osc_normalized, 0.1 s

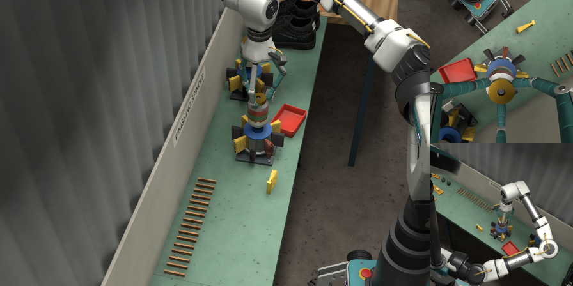R 467 -178 209, -1 0 -100, 96 28 0, 41, tips 0 -27 199, 23 14 199, -23 13 199. Camera 435 956 1195, 10 -69 -71, -99 -10 -4

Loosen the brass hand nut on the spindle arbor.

[0.000, -0.004, 0.001, -0.001, 0.013, -0.316, 0.47, 0.000, -0.006, 0.000, 0.010, 0.008, 0.000, -0.008, 0.007, 0.000]
